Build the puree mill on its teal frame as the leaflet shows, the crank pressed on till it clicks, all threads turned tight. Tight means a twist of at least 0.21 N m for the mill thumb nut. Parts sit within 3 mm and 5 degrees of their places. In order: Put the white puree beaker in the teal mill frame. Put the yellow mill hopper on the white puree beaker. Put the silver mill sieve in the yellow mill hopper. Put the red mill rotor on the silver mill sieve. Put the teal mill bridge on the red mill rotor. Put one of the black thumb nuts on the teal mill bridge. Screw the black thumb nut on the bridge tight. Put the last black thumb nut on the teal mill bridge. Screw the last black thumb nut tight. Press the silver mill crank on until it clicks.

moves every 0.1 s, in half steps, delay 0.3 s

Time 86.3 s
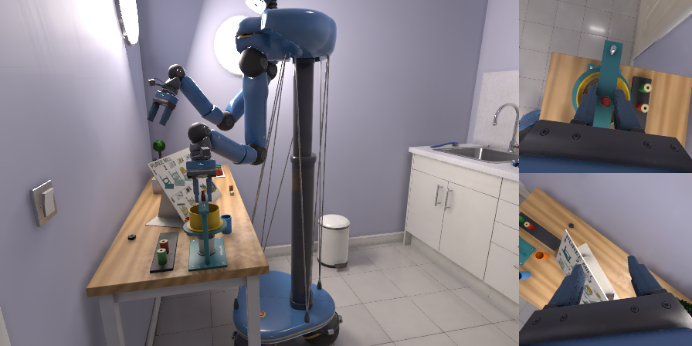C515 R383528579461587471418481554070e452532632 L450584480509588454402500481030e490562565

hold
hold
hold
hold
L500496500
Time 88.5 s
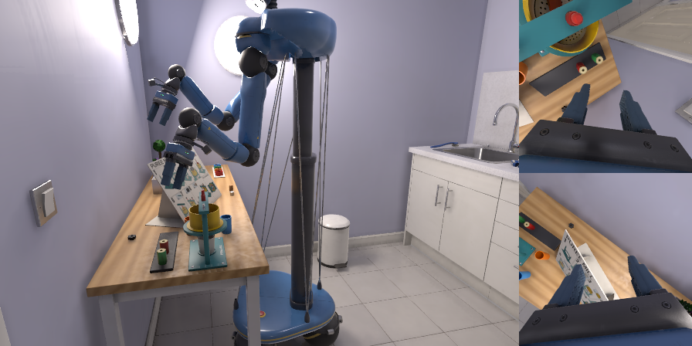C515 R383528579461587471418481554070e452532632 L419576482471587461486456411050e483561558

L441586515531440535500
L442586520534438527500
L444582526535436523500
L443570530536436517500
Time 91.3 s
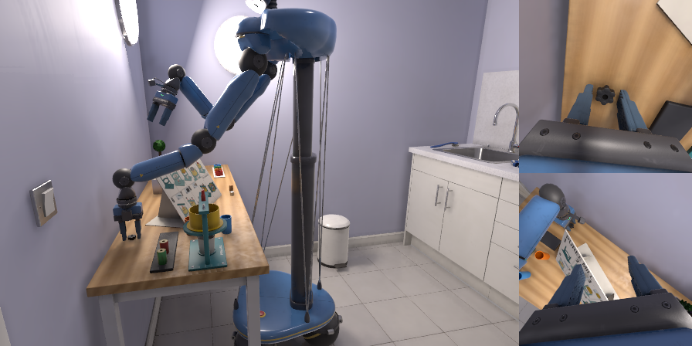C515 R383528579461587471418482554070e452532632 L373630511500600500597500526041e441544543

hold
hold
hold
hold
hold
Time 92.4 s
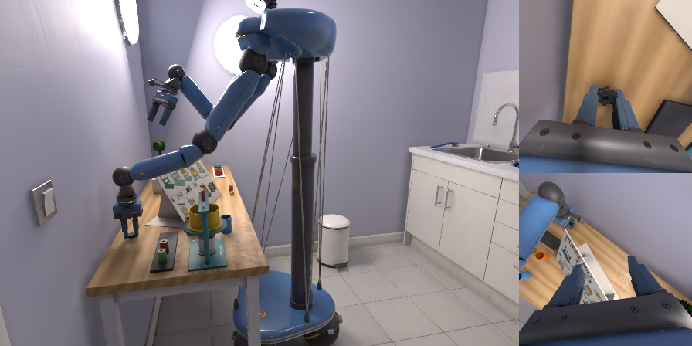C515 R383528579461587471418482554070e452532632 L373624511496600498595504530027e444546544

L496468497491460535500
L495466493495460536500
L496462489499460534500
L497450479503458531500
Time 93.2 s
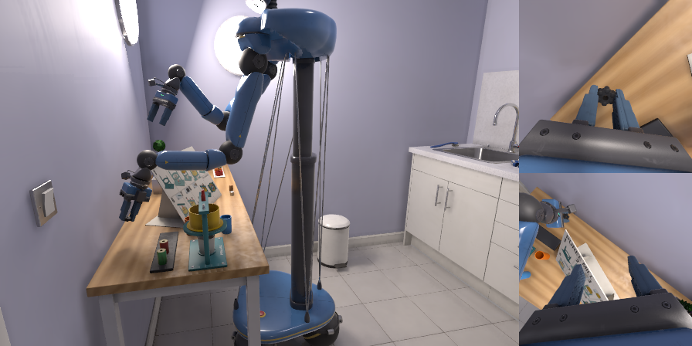C515 R383528579461587471418482554070e452532632 L372606506460589479553541574027e467558554

L521442453516452513500
L523444453516450513500
L523446453519450511500
L524450451517452511500
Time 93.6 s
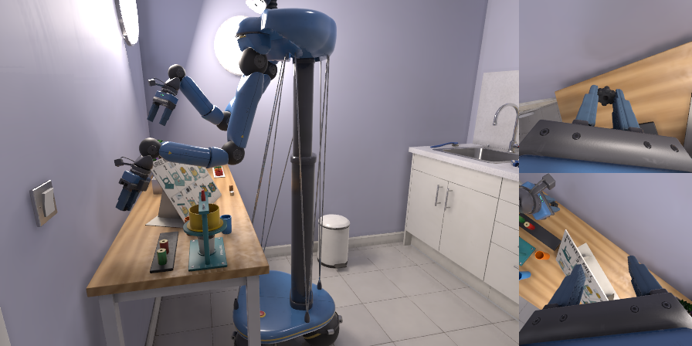C515 R383528579461587471418482554070e452532632 L376593496457587474517536592027e468558552

L523458455514456512500
L519480468511466510500
L511498479507480505500
L503504490504492503500
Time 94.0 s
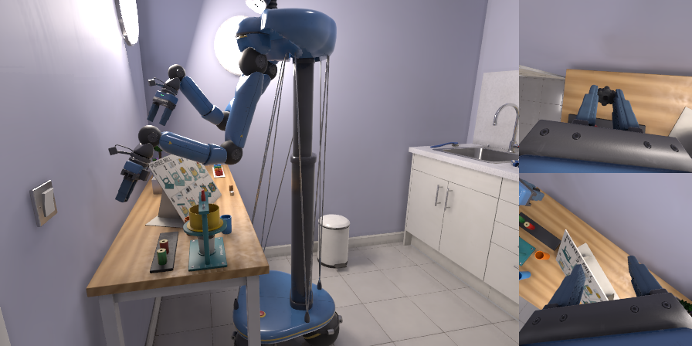C515 R383528579461587471418482554070e452532632 L381582485460586470476522595027e466556548

L500500498
hold
hold
hold
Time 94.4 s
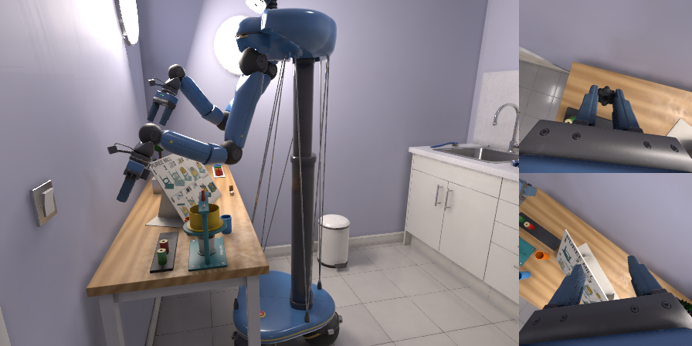C515 R383528579461587471418482554070e452532632 L382582483460586470470519593027e466556547

B500499501
L500500500 B501492508
B504479521
B507465536
B509453548
B511446555
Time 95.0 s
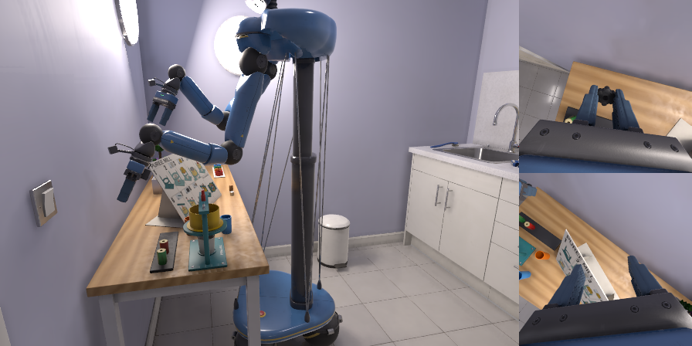C515 R384528578461587470417481553070e451532634 L384583482461587469468519593027e468556549

B512443558
B511445557
B510451552
B509460543
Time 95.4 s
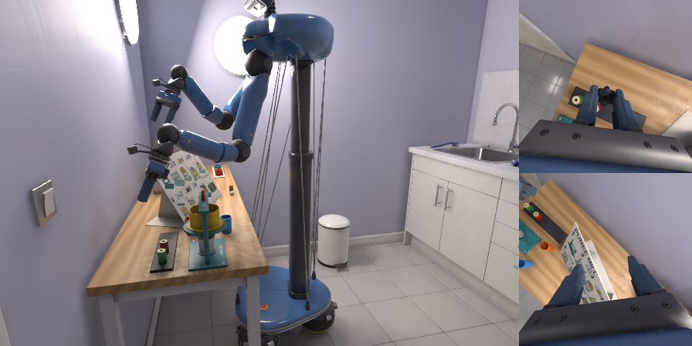C515 R390528582467587463409481537070e447532646 L408582487466586462453519586027e477556565

B506472531
B502486516
hold
hold
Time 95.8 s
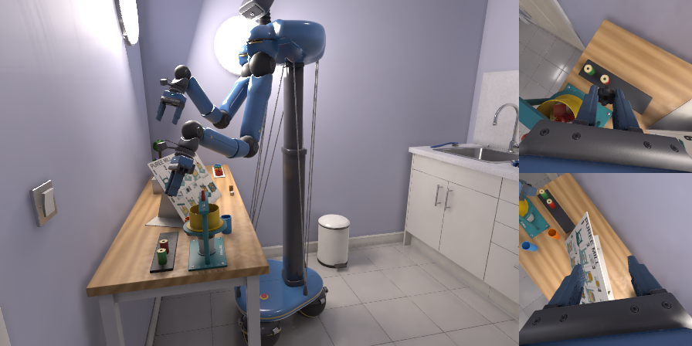C515 R393528584472587459405482526070e442532655 L423582492472586458442519579027e483556579

hold
hold
hold
hold
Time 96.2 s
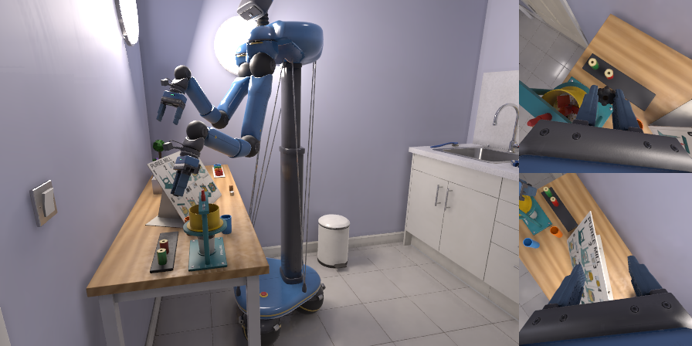C515 R395528583473587459405481524070e442532655 L425582491472586458441519578027e483556580

hold
hold
hold
L504498497
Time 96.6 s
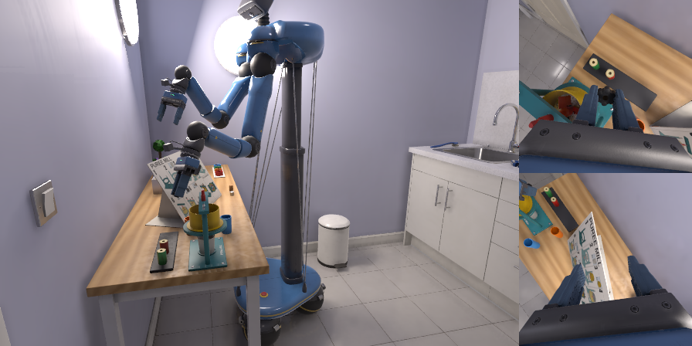C515 R394528584473587459405482524070e442532656 L425582492472586458441519578027e483556580

L511486492504498497500
L520474483509496496500
L539474469517494493500
L557482451523492490500
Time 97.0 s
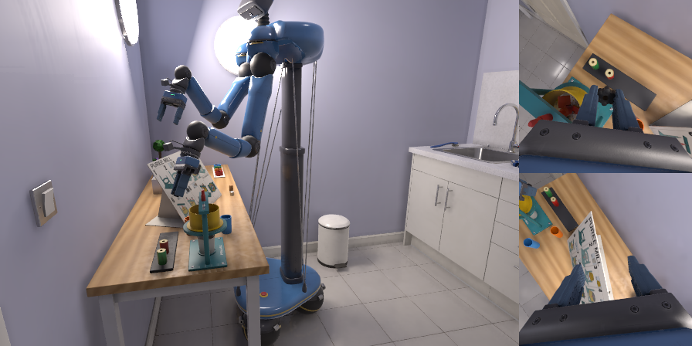C515 R394528583473587459405481524070e442532656 L426582492473587458441519578027e483556579

L567488438527488487500
L566490431528486485500
L563490431528486485500
L558490438528484485500
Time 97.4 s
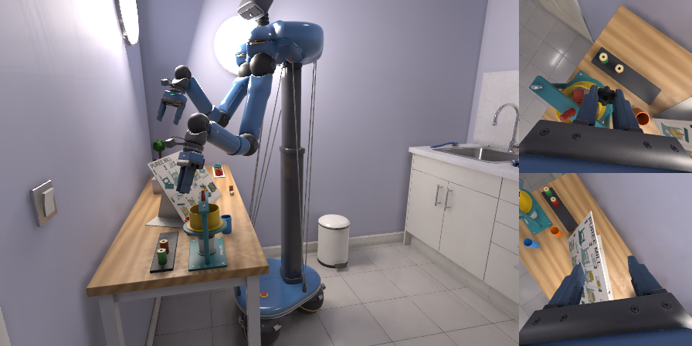C515 R394528584473587459405482524070e442532656 L437577481482594472436510577027e481550565

L551488446525484486500
L547488454521484486500
L534502470515488490500
L519514485508494493500
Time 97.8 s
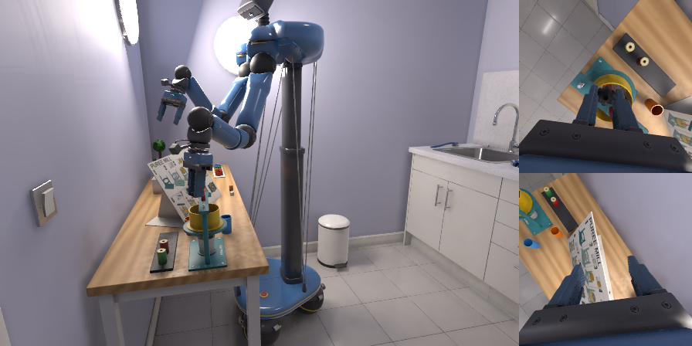C515 R394528583473587459405481524070e442532656 L449575468493599490429502571027e479535545

L509512496
hold
L499500502500500500500
hold
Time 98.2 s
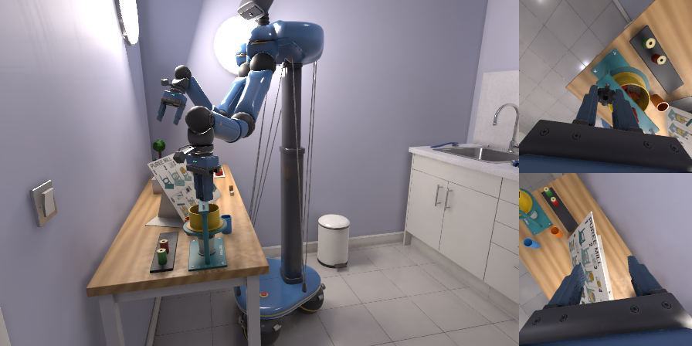C515 R394528583473587459405481524070e442532656 L455576463500600500425500566027e479528538

hold
L495512502
L489524503
L491526504
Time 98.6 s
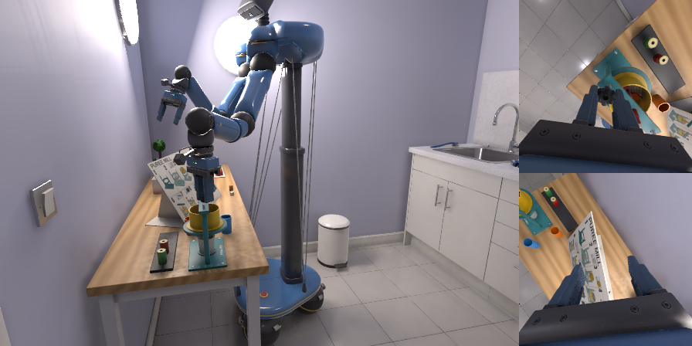C515 R394528583473587459405482524070e442532656 L455576463500600500425500566027e479528538

L495524502
L500518500
hold
hold
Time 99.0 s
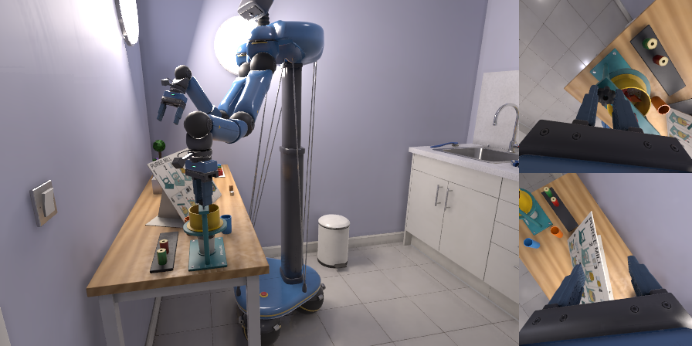C515 R394528584473587459405481524070e442532656 L454581463500600500425500566027e478528539

hold
L498500499500546500500
L498500499500590500500
L498500499502604501500
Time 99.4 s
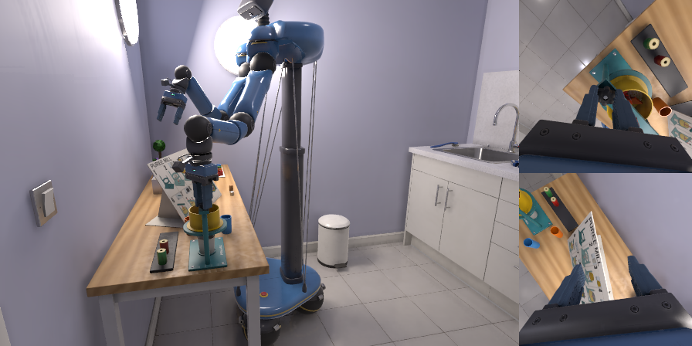C515 R394528584473587459405481524070e442532656 L454582463500600500425500566027e478529539

L498500499502606501500
L498500499500606500500
L498500499500606500500
L497500501502606501500
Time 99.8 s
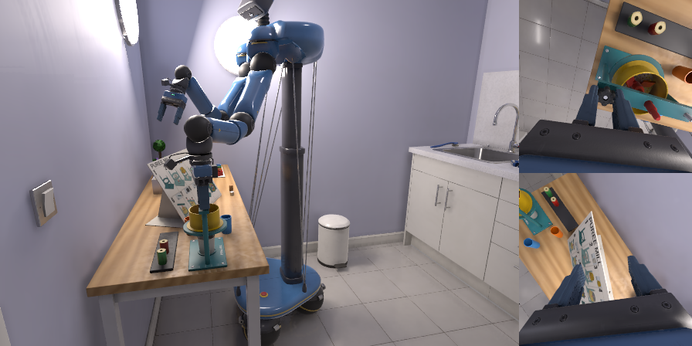C515 R394528583473587459405481524070e442532656 L454582463500600500488500599027e478528539

L499500502500606500500
L499500502500606500500
L499500502502606501500
L499500502500606500500
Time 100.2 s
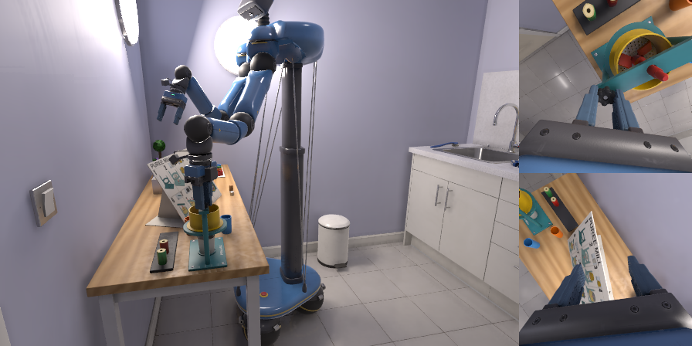C515 R394528583473587459405481524070e442532656 L454582463500600500564500577027e478529539

L499500502500606500500
L499500502501606498500
L499500502501606498500
L499500502500606500500
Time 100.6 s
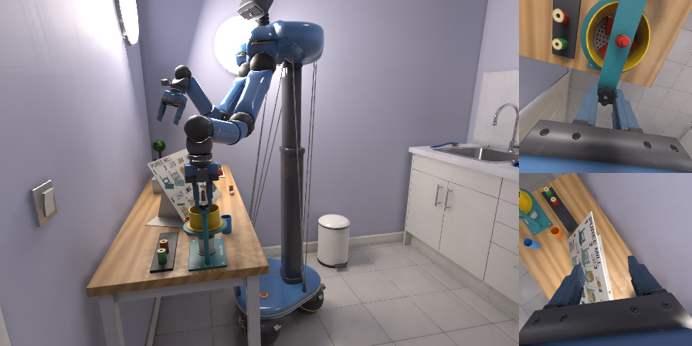C515 R394528583473587459405481524070e442532656 L453582463500600500600500507027e478529539

L499500502500606500500
L499500502501606498500
L499500502500606500500
L502500501500606500500
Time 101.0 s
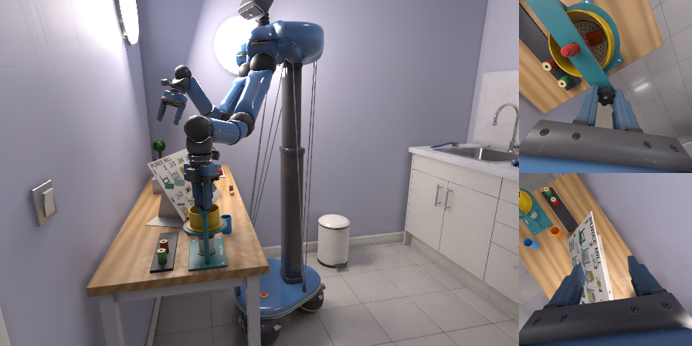C515 R394528583473587459405481524070e442532656 L453582463500600500573500432027e478529539

L502500501500606500500
L500500500500606500500
L500500500500606500500
L500500500500606500500
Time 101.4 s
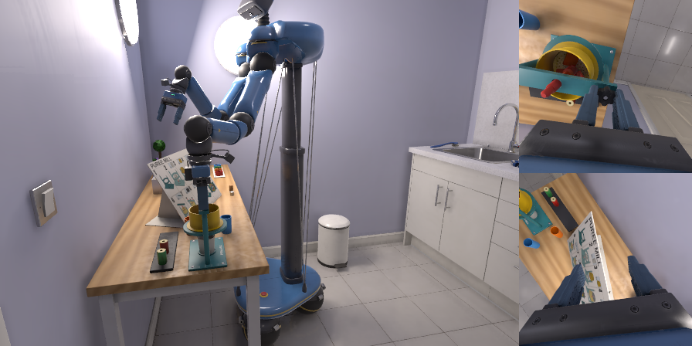C515 R394528583473587459405482524070e442532656 L453582463500600500501500400027e478528539

L500500500500606500500
L500500500500606500500
L500500500500606500500
L500500500500606500500
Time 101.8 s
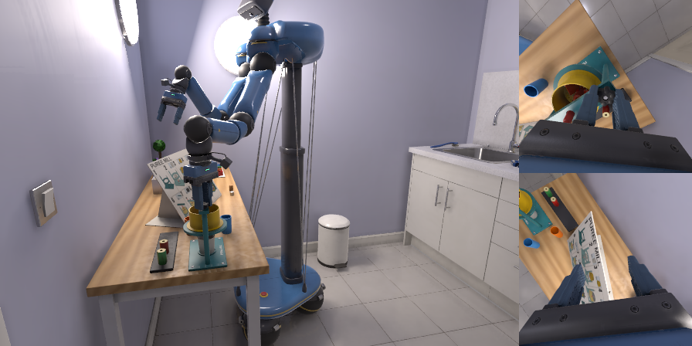C515 R394528583473587459405481524070e442532656 L453582463500600500428500430027e478528539

L500500500500598500500
L500500500500560500500
L500500500500522500500
hold
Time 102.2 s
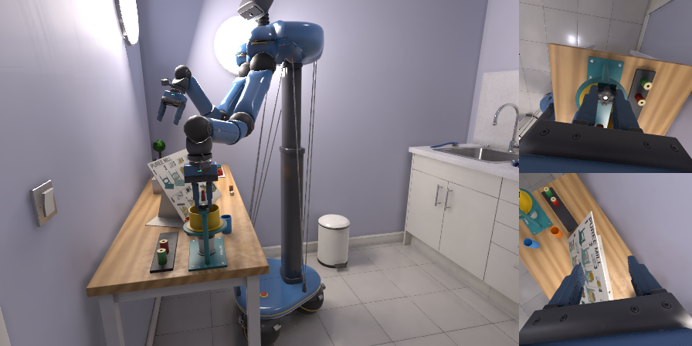C515 R394528583473587459405481524070e442532656 L453582463500600500400500507027e478528539

hold
L498500499500498500513
hold
hold
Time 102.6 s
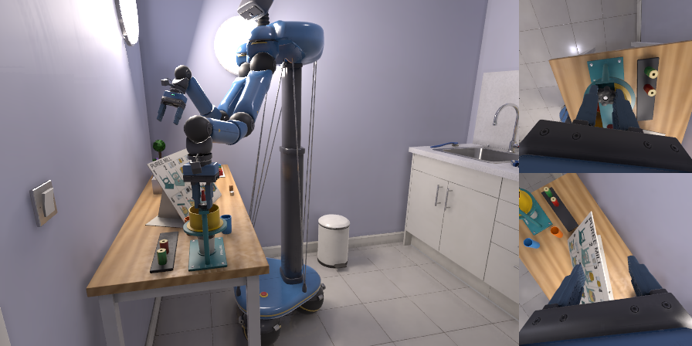C515 R394528583473587459405481524070e442532656 L453582463500600500401500511027e478529539

hold
L500500500
hold
L502498501500494500500
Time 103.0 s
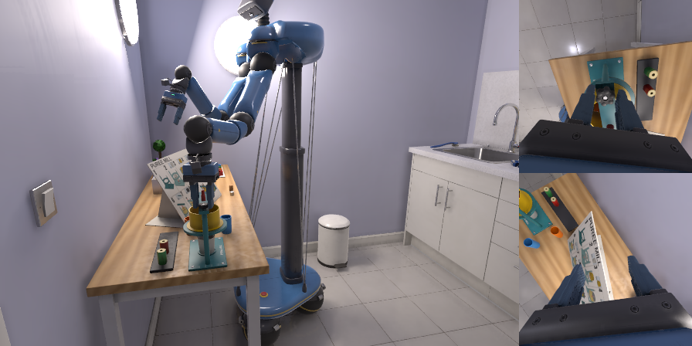C515 R394528583473587459405481524070e442532656 L453582463500600500401500511040e478528539

L502498501500456500500
L502500501500416500500
L500500500500398500500
L500500500500396500500
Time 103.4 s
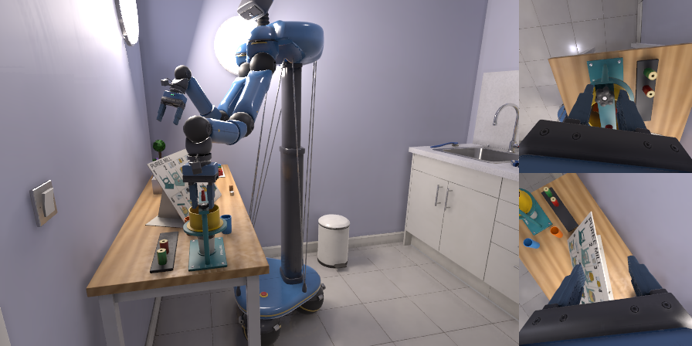C515 R394528583473587459405482524070e442532656 L453582463500600500400500496040e478528539

L500500500500396500500
L502500501500394500500
L502498501500394500500
L500498500500396500500
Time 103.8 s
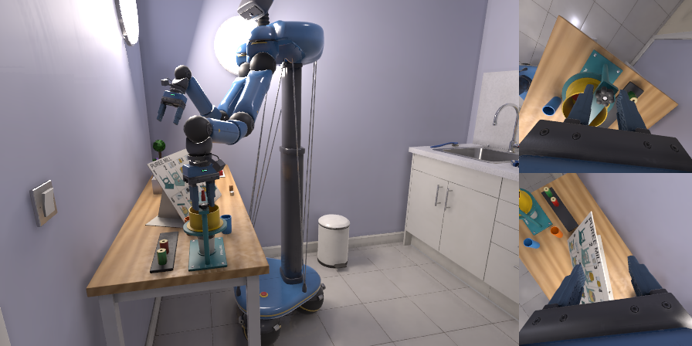C515 R394528583473587459405482524070e442532656 L453582463500600500432500427040e478528539

L500498500500394500500
L499500502500394500500
L499500502500396500500
L500498500500396500500
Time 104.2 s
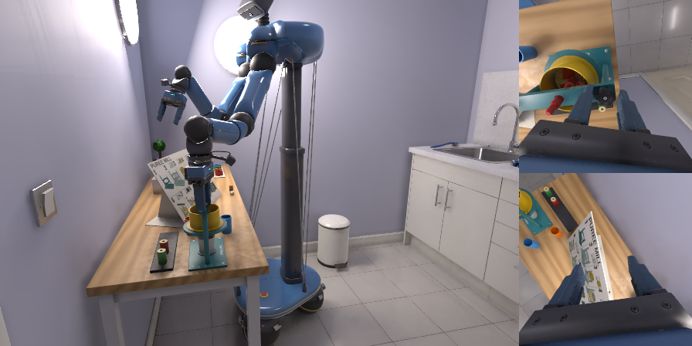C515 R394528583473587459405481524070e442532656 L453582463500600500507500400040e478528539

L500498500500394500500
L502500501500394500500
L502500501500396500500
L500498500500396500500
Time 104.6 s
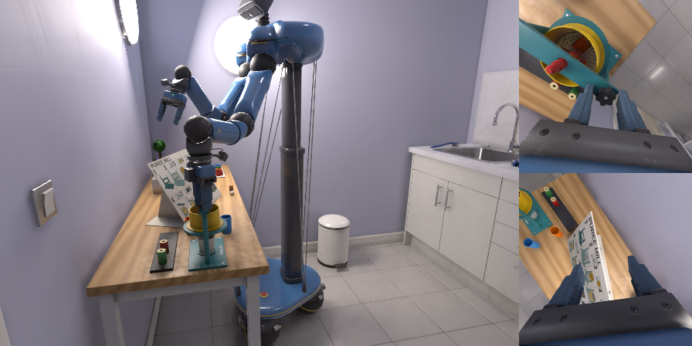C515 R394528583473587459405482524070e442532656 L453582463500600500577500436040e478529539

L500498500500396500500
L500500500500396500500
L500500500500394500500
L500498500500394500500
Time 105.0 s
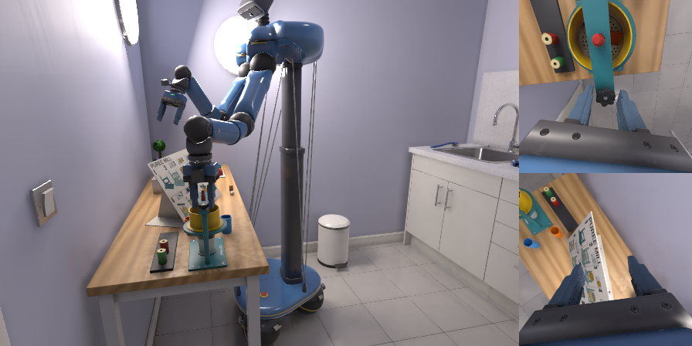C515 R394528583473587459405481524070e442532656 L453582463500600500599500510040e478529539

L501498503500396500500
L501500503500396500500
L500500500500396500500
L500498500500394500500
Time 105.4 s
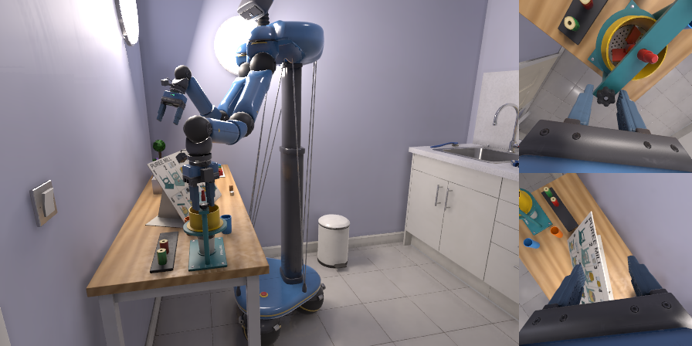C515 R394528583473587459405482524070e442532656 L453582463500600500553500585040e478528539

L500500500500394500500
L500500500500402500500
L500498500500440500500
L502500501500480500500
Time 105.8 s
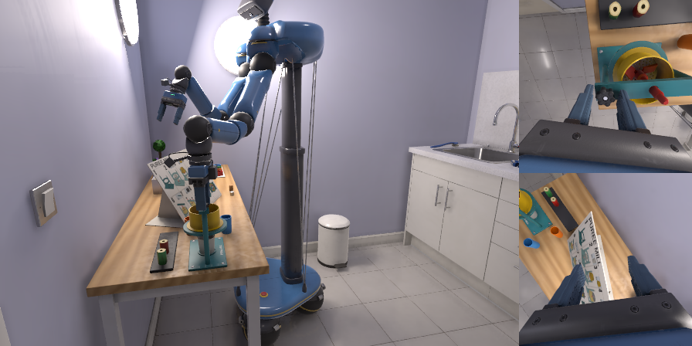C515 R394528583473587459405482524070e442532656 L453582463500600501476500597040e478528539

hold
L500500500500500500478
L500498500
hold
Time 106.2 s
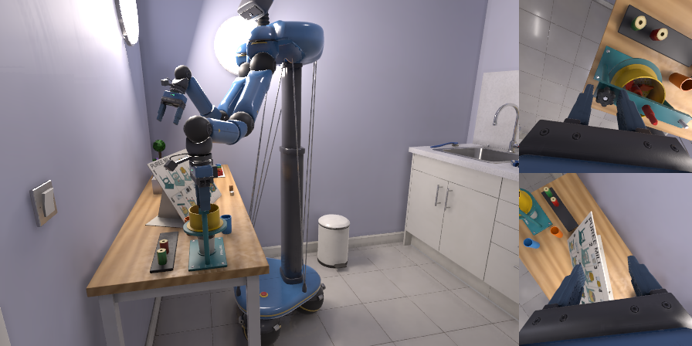C515 R394528583473587459405482524070e442532656 L453582463500600501459499591040e478528539

hold
hold
hold
L500500500500508500500
L500500500500544500500
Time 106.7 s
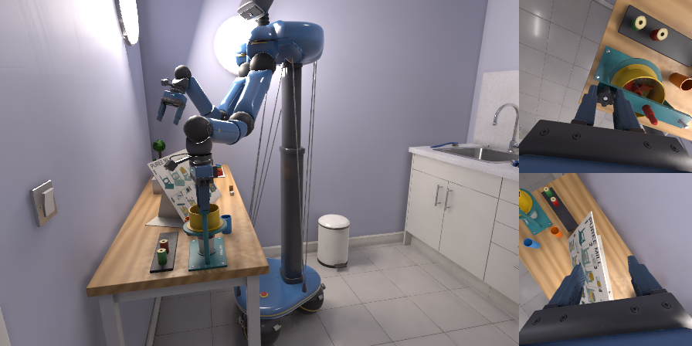C515 R394528583473587459405482524070e442532656 L453582463500600501460499591027e478528539

L500500500499584502500
L500500500499602502500
L500500500500606500500
L500500500500606500500
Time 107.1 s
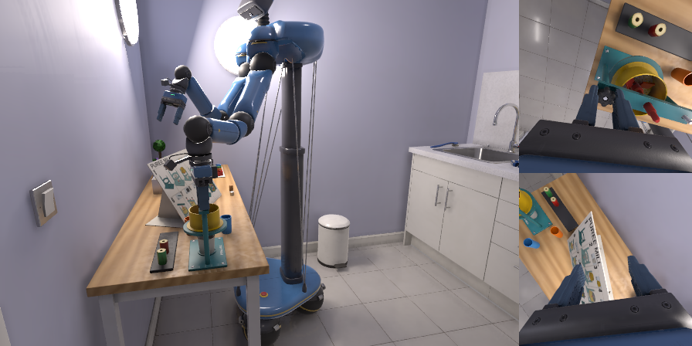C515 R394528583473587459405482524070e442532656 L453582463500600501482500598027e478528539

L500500500500604500500
L500500500500604500500
L500500500500606500500
L500500500500606500500
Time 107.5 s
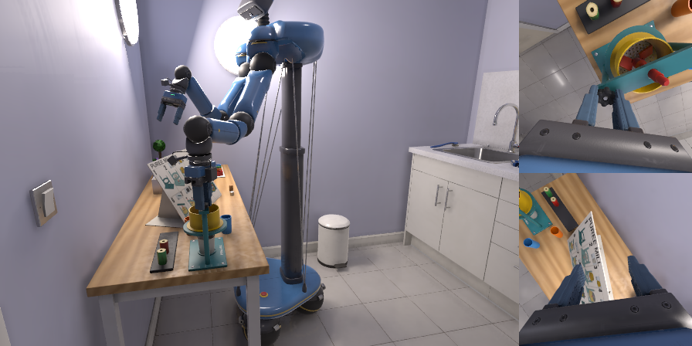C515 R394528583473587459405482524070e442532656 L453582463500600500558500581027e478528539

L500500500500604500500
L500500500500606500500
L500500500500606500500
L500500500500604500500
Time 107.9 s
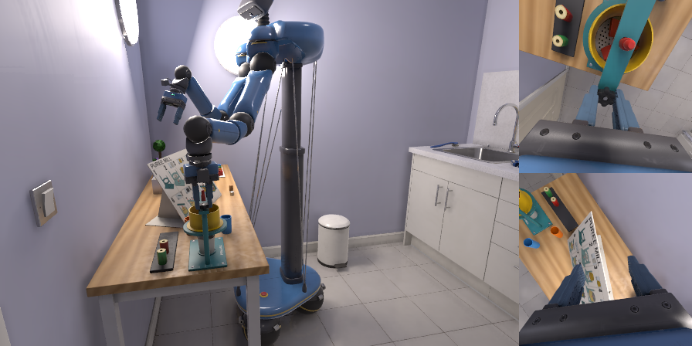C515 R394528583473587459405481524070e442532656 L453582463500600500600500505027e478529539

L500500500500606500500
L500500500500606500500
L498500499500606500500
L498500499500604500500
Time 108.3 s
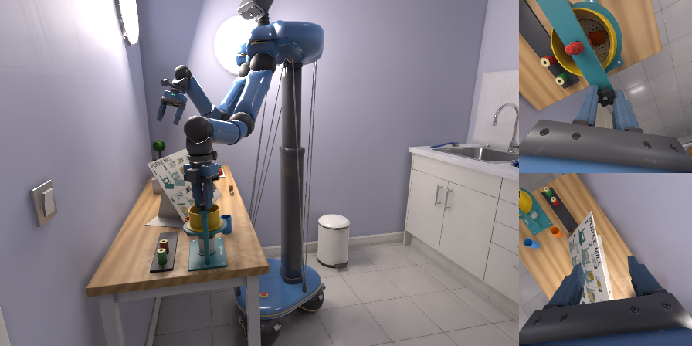C515 R394528583473587459405481524070e442532656 L454582463500600500572500431027e478529539

L498500499500604500500
L500500500500606500500
L500500500500606500500
L499500502500604500500
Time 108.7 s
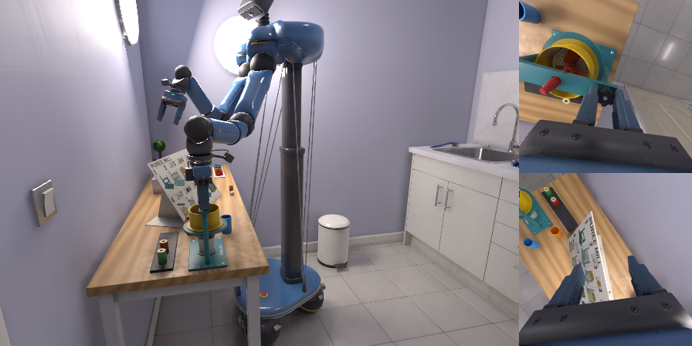C515 R394528583473587459405481524070e442532656 L454582463500600500500500400027e478529539

L499500502500604500500
L499500502500606500500
L499500502500606500500
L499500502500606500500
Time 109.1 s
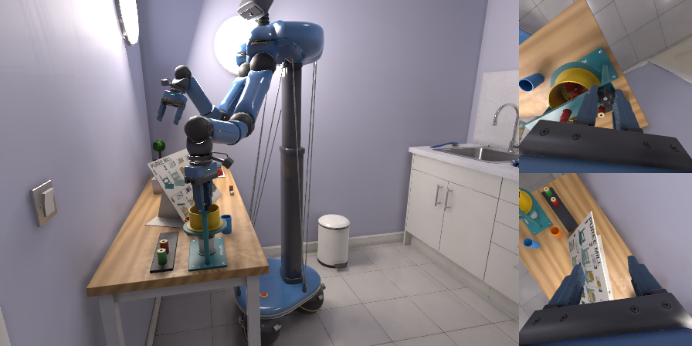C515 R394528583473587459405481524070e442532656 L454582463500600500436500423027e479529539

L499500502500598500500
L499500502500560500500
L499500502500520500500
hold
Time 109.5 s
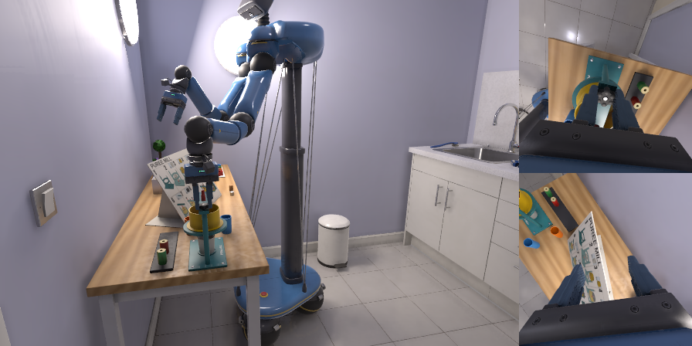C515 R394528583473587459405481524070e442532656 L453582463500600500400500493027e478529539

hold
L499500502500500500513
hold
hold
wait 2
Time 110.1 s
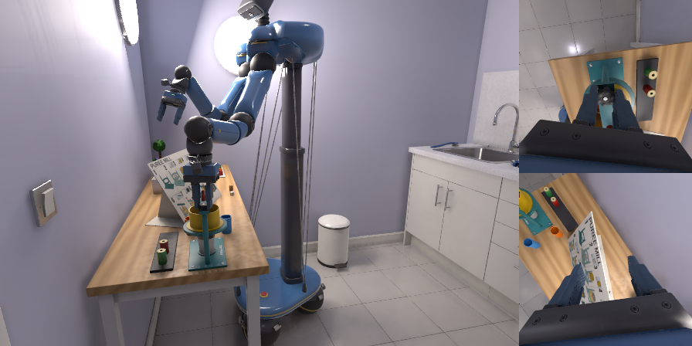C515 R394528583473587459405481524070e442532656 L453582463500600500401500511027e478529539

hold
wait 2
L501498498500476500500
L503498499500434500500
L502498501500404500500
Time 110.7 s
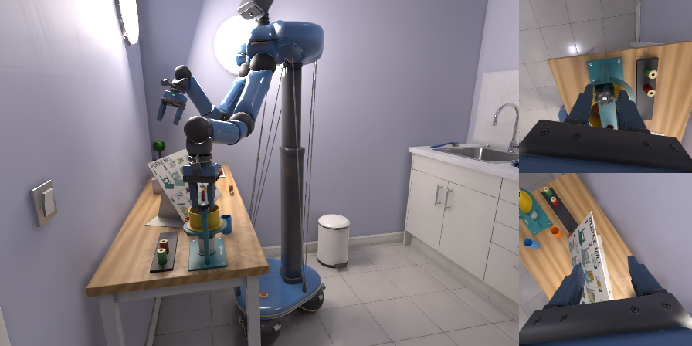C515 R394528583473587459405482524070e442532656 L453582463500600500400500508040e478529539

L502500501500396500500
L500500500500396500500
L500498500500394500500
L500498500500394500500
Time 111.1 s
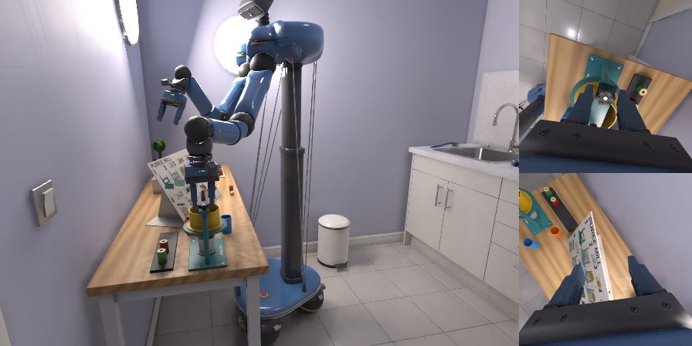C515 R394528583473587459405481524070e442532656 L453582463500600500419500441040e478529539

L500500500501396498500
L500500500500396500500
L500498500500394500500
L501500503500394500500
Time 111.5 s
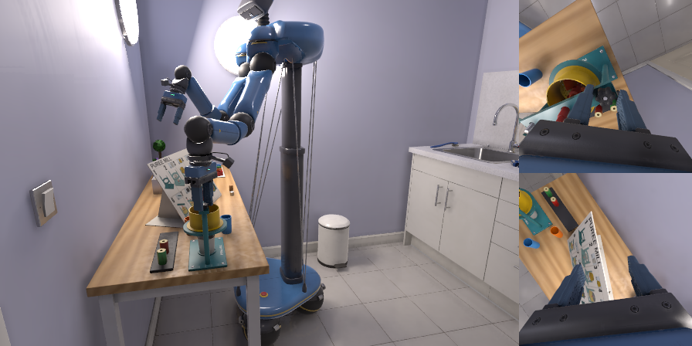C515 R394528583473587459405482524070e442532656 L453582463500600500486500401040e478529539

L500498500500396500500
L500500500500396500500
L500498500500394500500
L501500503500394500500
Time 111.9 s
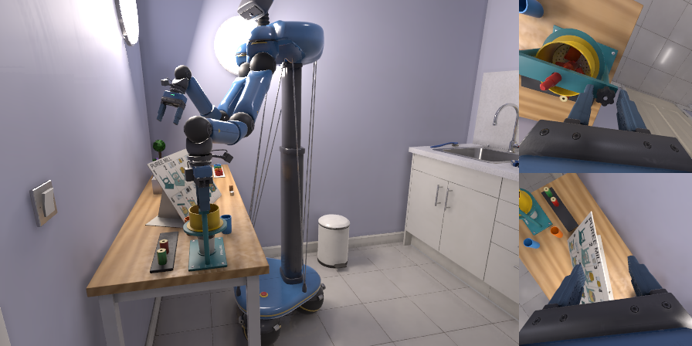C515 R394528583473587459405481524070e442532656 L453582463500600500562500421040e478529539

L502500501500396500500
L500500500500396500500
L500498500500396500500
L499498502500396500500
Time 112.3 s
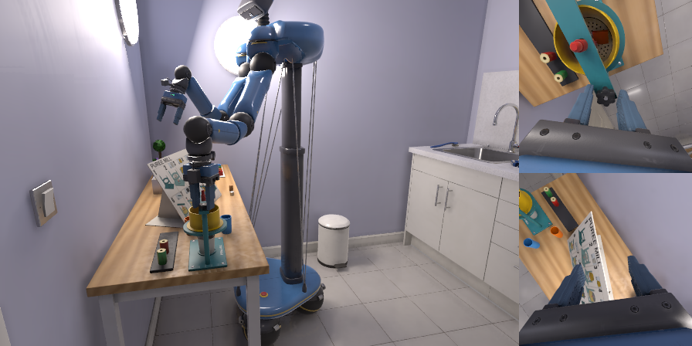C515 R394528583473587459405482524070e442532656 L453582463500600500600500490040e478529539

L500498500500394500500
L500500500500394500500
L502500501499394502500
L502500501499396502500
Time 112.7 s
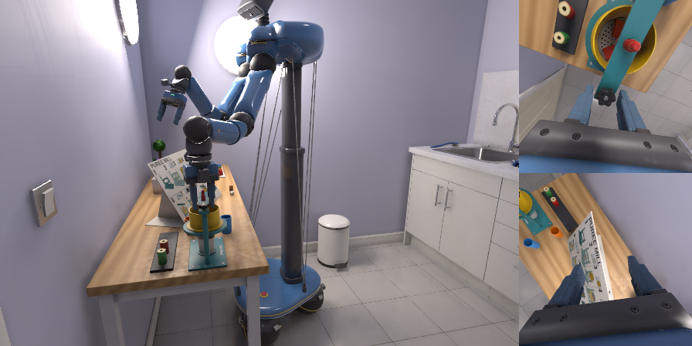C515 R394528583473587459405482524070e442532656 L453582463500600500582499557040e478528539

L500500500500396500500
L500498500500396500500
L499498502500396500500
L500500500500418500500
